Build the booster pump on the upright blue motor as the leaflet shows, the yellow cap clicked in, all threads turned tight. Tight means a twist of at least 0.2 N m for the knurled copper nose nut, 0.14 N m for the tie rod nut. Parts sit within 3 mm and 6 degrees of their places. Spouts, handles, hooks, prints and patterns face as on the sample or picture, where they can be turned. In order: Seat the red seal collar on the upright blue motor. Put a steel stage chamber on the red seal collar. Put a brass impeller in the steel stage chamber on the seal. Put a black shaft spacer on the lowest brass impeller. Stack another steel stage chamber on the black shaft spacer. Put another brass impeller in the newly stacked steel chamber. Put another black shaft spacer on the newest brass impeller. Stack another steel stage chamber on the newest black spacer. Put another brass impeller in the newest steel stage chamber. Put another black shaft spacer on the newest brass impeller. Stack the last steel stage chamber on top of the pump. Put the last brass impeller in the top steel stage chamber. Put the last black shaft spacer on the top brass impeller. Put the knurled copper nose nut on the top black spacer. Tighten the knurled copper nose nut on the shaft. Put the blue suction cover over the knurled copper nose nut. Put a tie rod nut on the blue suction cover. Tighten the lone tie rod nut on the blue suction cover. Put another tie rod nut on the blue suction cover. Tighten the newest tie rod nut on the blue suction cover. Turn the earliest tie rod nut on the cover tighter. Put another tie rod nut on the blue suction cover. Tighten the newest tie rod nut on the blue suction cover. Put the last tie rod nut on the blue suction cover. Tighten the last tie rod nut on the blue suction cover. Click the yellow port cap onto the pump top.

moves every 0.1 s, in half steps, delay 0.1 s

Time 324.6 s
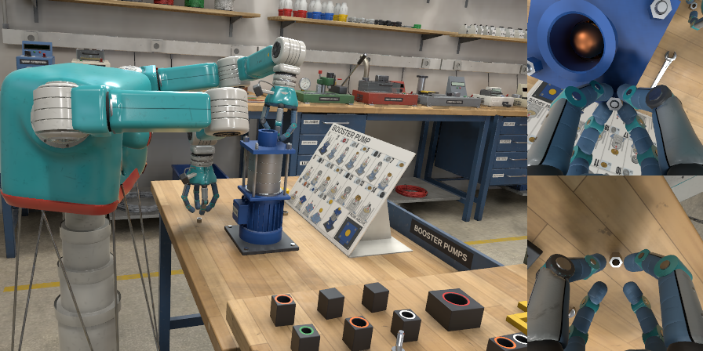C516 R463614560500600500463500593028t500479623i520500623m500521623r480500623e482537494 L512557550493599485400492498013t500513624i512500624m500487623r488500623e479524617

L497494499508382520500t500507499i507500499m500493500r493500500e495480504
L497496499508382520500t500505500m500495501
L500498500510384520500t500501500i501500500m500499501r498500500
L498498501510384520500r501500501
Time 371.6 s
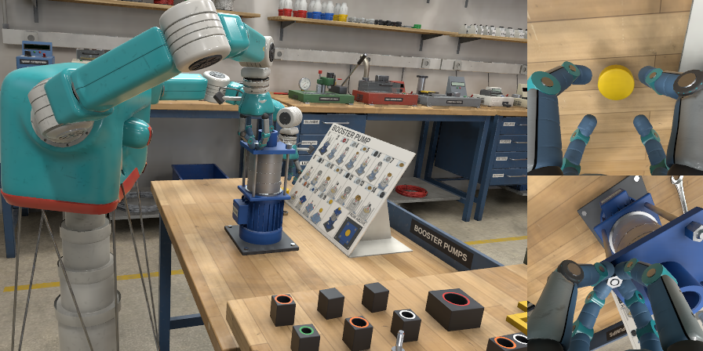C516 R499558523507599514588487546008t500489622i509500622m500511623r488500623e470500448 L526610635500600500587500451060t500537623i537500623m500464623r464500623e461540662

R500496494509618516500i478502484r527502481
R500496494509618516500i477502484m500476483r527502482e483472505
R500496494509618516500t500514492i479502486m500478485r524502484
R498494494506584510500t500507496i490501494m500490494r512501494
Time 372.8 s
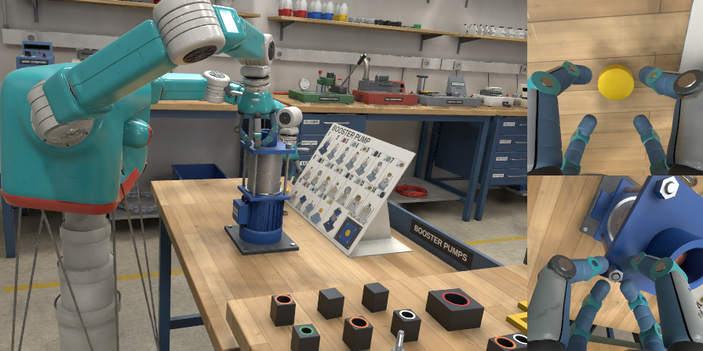C516 R499557522508598517598489517023t500481622i518500623m500517623r483500622e469498446 L526610635500600500587500451060t500537623i537500623m500464623r464500623e461540662

R498498501492384480500i498500500m500499500
R496496502492382480500t500501500
R497498499490384480500e510520498
R498498501490384480500
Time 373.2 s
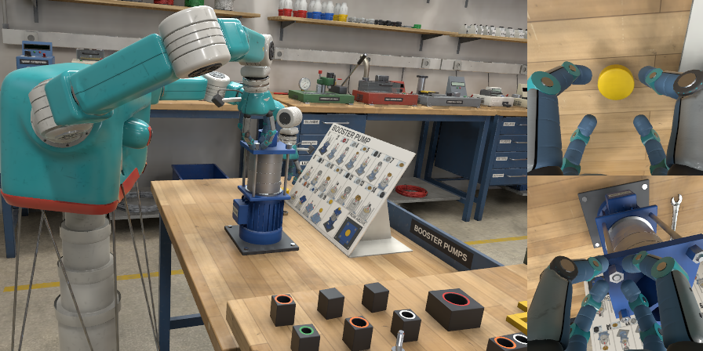C516 R499557522508598517537481591021t500482623i518500623m500517623r482500623e472504445 L526610635500600500587500451060t500537623i537500623m500464623r464500623e461540662

R498496501490382480500e508518499
R498498501492382480500
R498498501492384480500
R498498501490384480500e506516500
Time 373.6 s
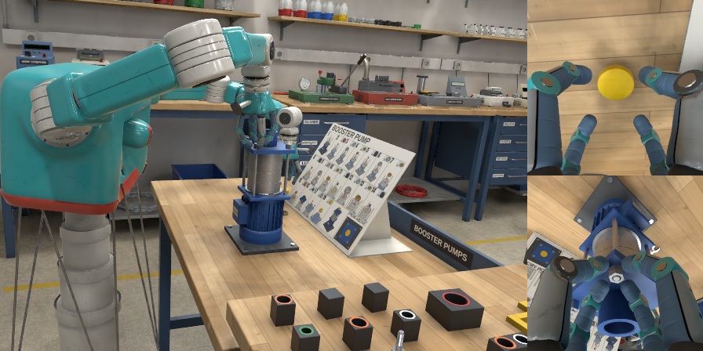C516 R499557522508598517451489587021t500483623i518500623m500517623r483500623e474509444 L526610635500600500587500451060t500537623i537500623m500464623r464500623e461540662

R497498499490384480500
R496496502492384480500
R498498501492384480500t500502500i499500500m500498500r501500500e506516500
R498500501490382480500t500505500i495500500m500495500r505500500
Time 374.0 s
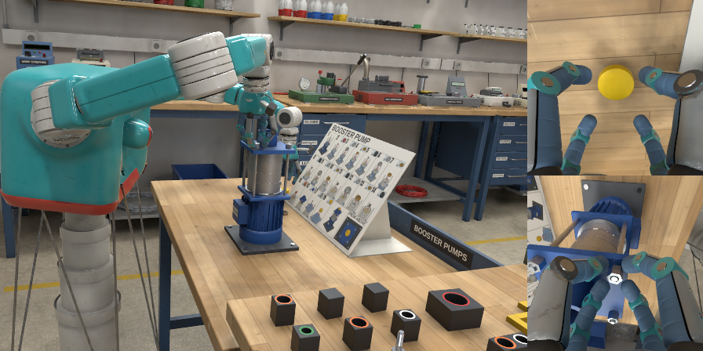C516 R499557522508598517404503529021t500483623i518500623m500517623r483500623e475512444 L526610635500600500587500451060t500537623i537500623m500464623r464500623e461540662

R497502499489384483500t500505500m500495500
R497502499489418489500t500505500i495500500m500495500r505500500
R498500501494464496500t500501500i495500500m500494500r506500500
Ri495500500m500495500r501500500
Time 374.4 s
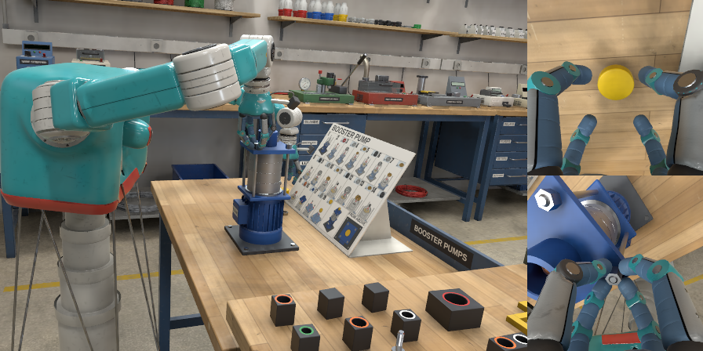C516 R499557522507599515413513453013t500487624i514500623m500513623r486500624e477516445 L526610635500600500587500451060t500537623i537500623m500464623r464500623e461540662

R497500499t500502499i498500499m500498499r503500498
Rt500510495i489500493m500489493r513500492
Rt500517491i481500487m500481487r523500486
Rt500517490i479500486m500479486r524500485
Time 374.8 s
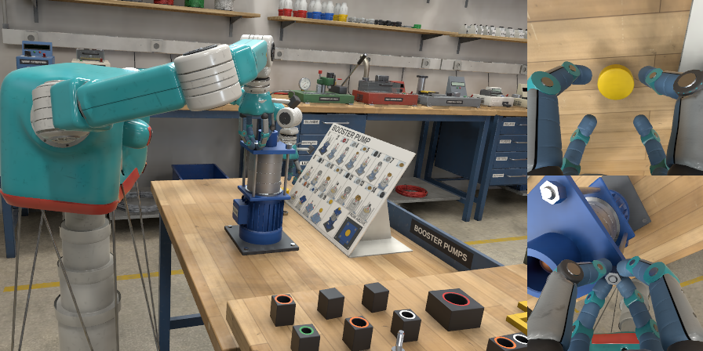C516 R499558522507599514415513450010t500487624i511500623m500511623r487500624e477516446 L526610635500600500587500451060t500537623i537500623m500464623r464500623e461540662

Rt500514493i484500491m500483490r520500489
hold
R499496498502526504500t500513492e496488502
R499496498504574509500
R497496499506606515500
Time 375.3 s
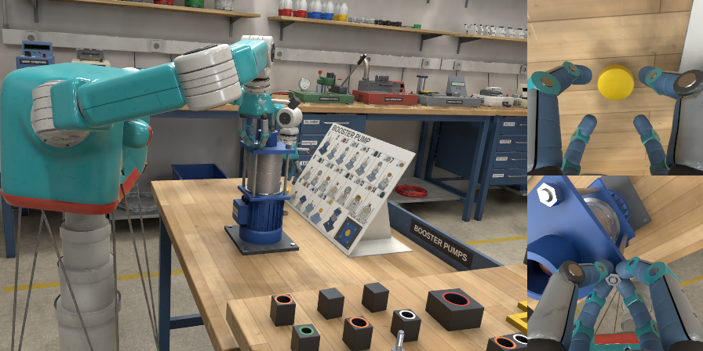C516 R499558522507599514408512463008t500489623i510500622m500510623r488500623e476514446 L526610635500600500587500451060t500537623i537500623m500464623r464500623e461541662

R499496498507616517500t500515491i482499489m500481488r522499486e494482500
R499496498507618517500t500513493i484499491m500483490r520499488
R499496498509618516500t500514492i482499489m500480487r522499486
R499496498509618516500t500516491i480499487m499478485r524499484e491478499
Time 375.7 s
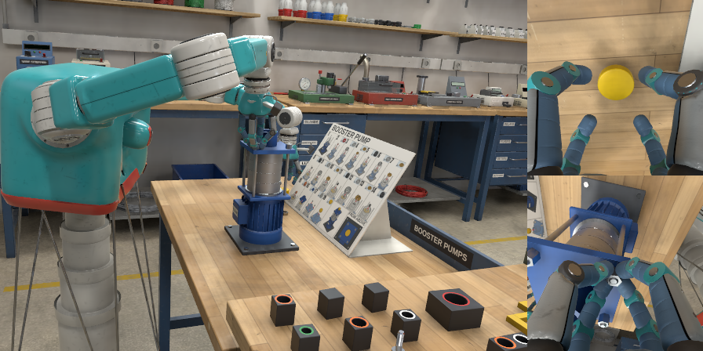C516 R499558523507599514412499547008t500489623i510500622m500510623r488500624e475511446 L526610635500600500587500451060t500537623i537500623m500464623r464500623e461540662

R499496498507618517500t500514492i482499489m499480487r522499486
R499496498507618517500t500515491i480499487m499477485r524499484
R499496498509618516500t500517490i477499485m499475483r526499482e490478502
R499496498509618516500m499474482
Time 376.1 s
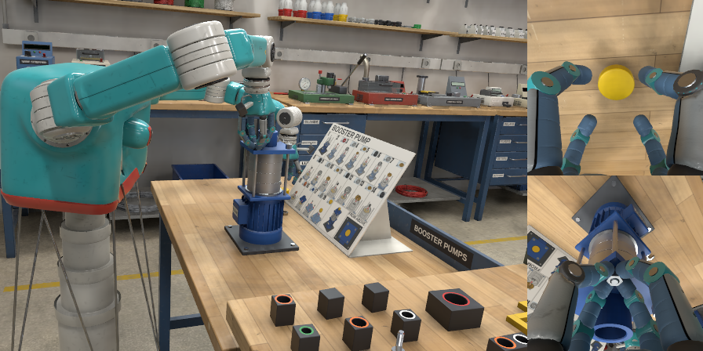C516 R499558523507599514481488597008t500490622i510500622m500511623r489500623e473506446 L526610635500600500587500451060t500537623i537500623m500464623r464500623e461541662

R499496498507618517500t500516490m499474481
R499496498509618516500i477500484m499474481e488474503
R498496496509618516500
R498496496509618516500
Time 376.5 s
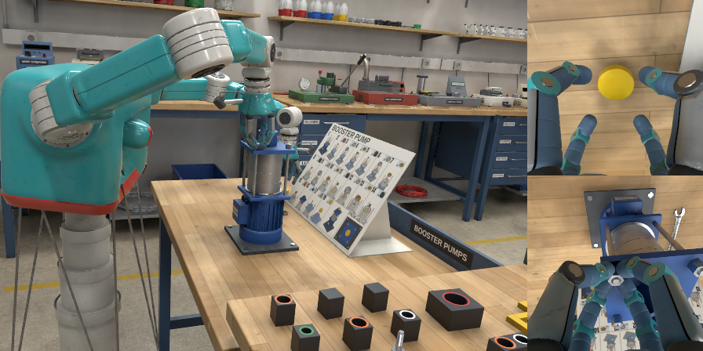C516 R499558523507599514564485575008t500490622i511500623m500511623r490500623e471501447 L526610635500600500587500451060t500537623i537500623m500464623r464500623e461540662

R499496498509616516500e487476505
R498494496509618516500
R498494496509620516500i475500483r524500484
R499494498509618516500e486472508
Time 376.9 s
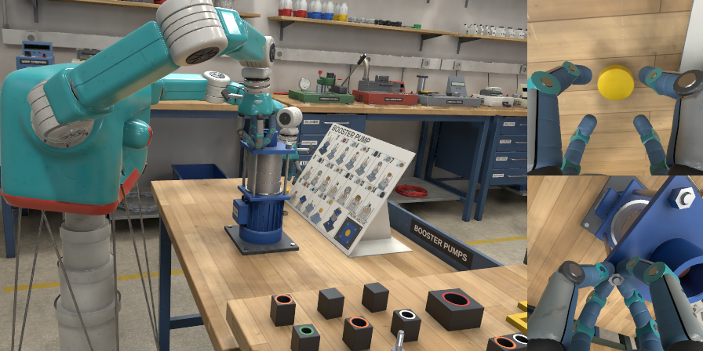C516 R499558523507599514599492509008t500490622i511500623m500511623r490500622e469497448 L526610635500600500587500451060t500537623i537500623m500464623r464500623e461541662

R499494498509618516500
R498494496507592512500t500509495i486500492m500486492r513500493
R498492496504544505500t500501500i499500500m500500501r501500500
R499490498502486495500t500499500i502500500m500502500r499500500
